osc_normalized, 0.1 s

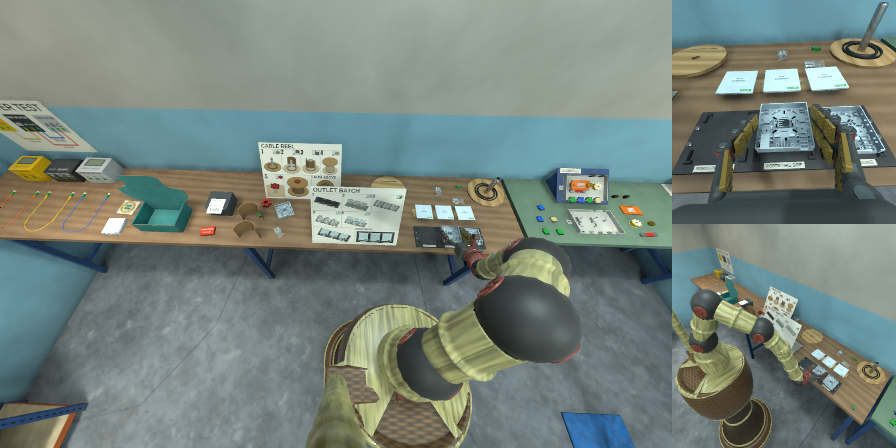R 572 -372 900, 84 -2 -54, -2 -100 0, 85. Base. Camera 44 188 1881, 50 2 -87, 3 -100 0

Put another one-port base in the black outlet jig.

[-0.012, 0.002, -0.012, 0.001, 0.001, 0.014, -0.15, 0.000, 0.000, 0.000]
